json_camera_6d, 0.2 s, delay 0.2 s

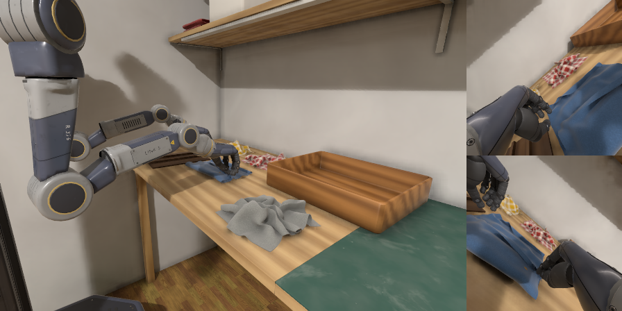R -19 52 847, 25 82 51, 66 -53 53, 0, tips 12 47 123, 21 47 124, 1 50 127, -13 47 122, -28 49 109. L -113 -16 1035, 27 88 38, -86 40 -32, 9, tips 12 -35 122, 25 -58 127, 3 -59 127, -13 -57 121, -28 -59 109. Base. Camera 1070, 1 -96 -27
{"right": {"position": [-0.019, 0.052, 0.847], "rotation": [-0.711, -0.197, 0.675, 0.656, -0.533, 0.535], "gripper": 0.000, "thumb": [0.012, 0.047, 0.123], "index": [0.021, 0.047, 0.124], "middle": [0.001, 0.050, 0.127], "ring": [-0.013, 0.047, 0.122], "little": [-0.028, 0.049, 0.109]}, "left": {"position": [-0.113, -0.016, 1.035], "rotation": [0.433, 0.237, -0.869, -0.858, 0.403, -0.318], "gripper": 0.009, "thumb": [0.012, -0.035, 0.122], "index": [0.025, -0.058, 0.127], "middle": [0.003, -0.059, 0.127], "ring": [-0.013, -0.057, 0.121], "little": [-0.028, -0.059, 0.109]}, "base": [0.000, 0.000, 0.000]}

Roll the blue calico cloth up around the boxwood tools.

{"right": {"position": [-0.020, 0.054, 0.847], "rotation": [-0.711, -0.197, 0.675, 0.656, -0.533, 0.535], "gripper": 0.000, "thumb": [0.018, 0.071, 0.111], "index": [0.019, 0.032, 0.118], "middle": [0.005, 0.039, 0.121], "ring": [-0.013, 0.047, 0.122], "little": [-0.027, 0.050, 0.109]}, "left": {"position": [-0.110, -0.019, 1.038], "rotation": [0.433, 0.237, -0.869, -0.863, 0.386, -0.325], "gripper": 0.015, "thumb": [0.014, -0.032, 0.123], "index": [0.022, -0.061, 0.126], "middle": [0.003, -0.061, 0.126], "ring": [-0.013, -0.061, 0.121], "little": [-0.027, -0.063, 0.109]}, "base": [0.000, 0.000, 0.000]}
